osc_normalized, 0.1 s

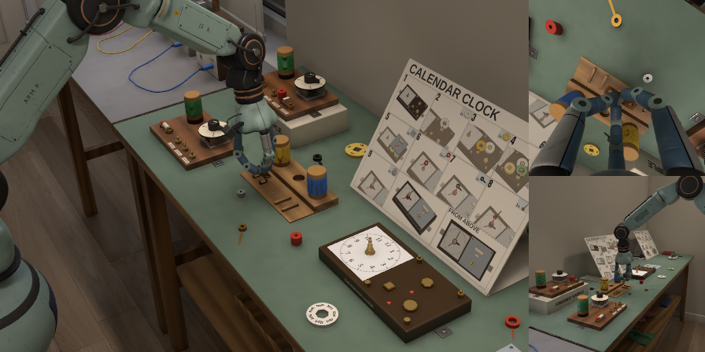R 534 -5 80, 1 -21 -98, 1 98 -21, 9, tips 0 -6 145, 14 7 147, -14 6 146. Camera -102 -1228 979, 38 74 -56, 87 -50 -6

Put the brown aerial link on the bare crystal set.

[-0.049, 0.151, 0.005, 0.000, 0.000, 0.000, 1.00, 0.000, 0.000, 0.000, 0.000, 0.000, 0.000, 0.000, 0.000, 0.000]
